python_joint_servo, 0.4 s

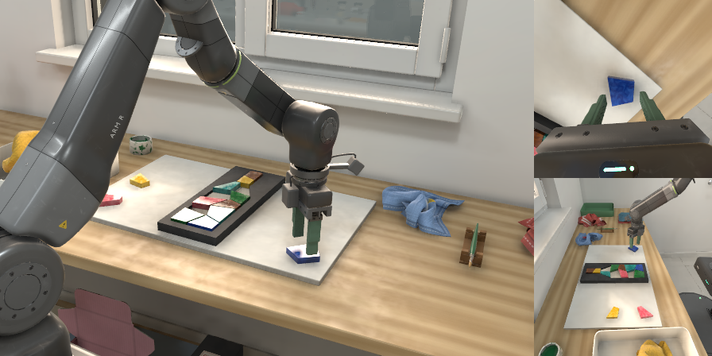R joints 13 46 81 0 53 29, 565 -187 53, 0 0 -100, -68 -73 0, 58. Torso joints 378. Base. Camera -330 -565 605, 81 42 -41, 47 -88 3
arm.servo_j([0.234, 0.804, 1.411, 0.004, 0.922, 0.514])
arm.gripper.move(0.058)
torso.move(0.378)
base.move(0.000, 0.000, 0.000)

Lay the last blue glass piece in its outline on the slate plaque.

arm.servo_j([0.229, 0.802, 1.412, 0.003, 0.922, 0.519])
